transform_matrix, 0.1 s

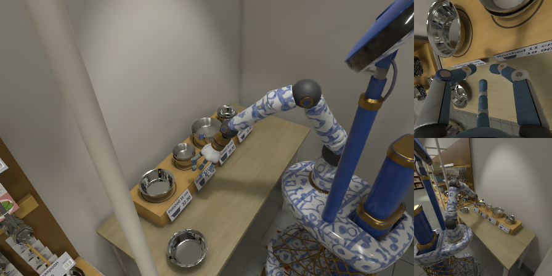R 413 433 172, 26 47 -84, -40 -74 -54, 29, tips 0 -23 147, 20 11 147, -19 12 147. Camera -367 872 1107, 65 -41 -65, -57 -82 -5
matrix: 0.880 -0.398 0.259 0.413 -0.475 -0.741 0.474 0.433 0.003 -0.540 -0.842 0.172; gripper: 0.029; thumb: 0.000 -0.023 0.147; index: 0.020 0.011 0.147; middle: -0.019 0.012 0.147

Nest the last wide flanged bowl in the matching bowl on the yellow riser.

matrix: 0.928 -0.304 0.216 0.371 -0.373 -0.766 0.523 0.457 0.007 -0.566 -0.824 0.158; index: 0.020 0.012 0.147
